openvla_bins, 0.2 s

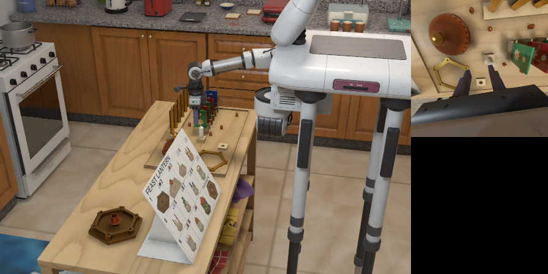R -39 -80 2264, 1 87 49, 9 -48 87, 39. Base. Camera 1181, -2 -87 -49

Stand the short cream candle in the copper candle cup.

139 129 148 128 138 134 90 128 128 128
